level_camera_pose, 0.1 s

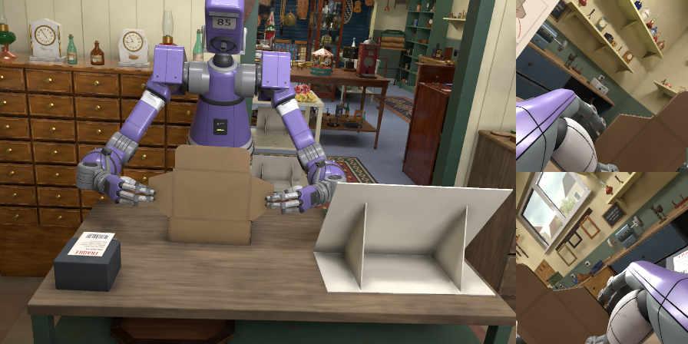R -254 494 1169, 98 17 2, 5 -18 -98, 35, tips 15 22 125, 24 72 125, 6 72 125, -10 40 66. L 68 494 1179, -98 18 -3, 0 17 99, 35, tips 15 -22 125, 24 -72 125, 6 -71 126, -10 -40 66. Base. Camera 630, 2 33 94, 100 -7 0
R437623542598517502505482402035t500500500i500500500m500500500r500500500 L517624545402518497500517599035t500500500i500500500m500500500r500500500 B500500500

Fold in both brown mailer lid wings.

R437623545598517502506482402035r500499500 L516624548402517497500517599034i500501500r500500501
